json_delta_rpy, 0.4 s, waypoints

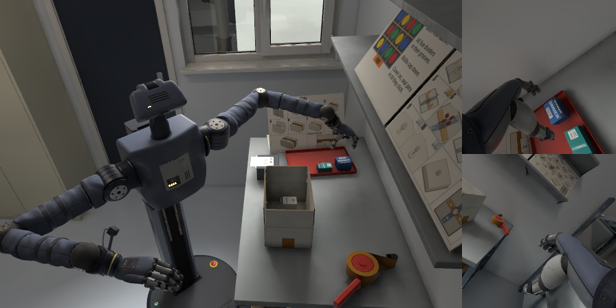R 479 -262 287, 35 35 -87, 62 61 50, 88, tips 15 -5 124, 21 99 125, 4 99 125, -13 99 122, -28 99 105. L 294 799 148, -11 7 -99, -59 -81 1, 87, tips 15 5 125, 24 -97 126, 6 -98 125, -10 -40 66, -21 -40 59. Base. Camera 1068 -416 1095, -67 47 -57, 62 78 -8

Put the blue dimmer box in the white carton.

{"right": {"position": {"x": 0.2, "y": -0.1, "z": -0.2}, "thumb": {"thumb_x": 0.7, "thumb_y": 0.4, "thumb_z": -0.5}, "index": {"index_x": 0.1, "index_y": 0.4, "index_z": -0.2}, "middle": {"middle_x": 0.4, "middle_y": 0.0, "middle_z": 0.0}, "ring": {"ring_x": 0.2, "ring_y": -0.4, "ring_z": 0.1}, "little": {"little_x": 0.1, "little_y": 0.1, "little_z": 0.1}}, "left": {"position": {"x": -2.0, "y": 24.5, "z": -68.5}, "rotation": {"roll": 0.5, "pitch": 0.0, "yaw": 2.2}, "thumb": {"thumb_x": 0.1, "thumb_y": 0.1, "thumb_z": 0.0}, "index": {"index_x": 0.0, "index_y": -0.1, "index_z": 0.0}, "middle": {"middle_x": 0.0, "middle_y": -0.1, "middle_z": 0.0}, "ring": {"ring_x": 0.0, "ring_y": 0.1, "ring_z": 0.0}, "little": {"little_x": 0.3, "little_y": 0.0, "little_z": 0.1}}}
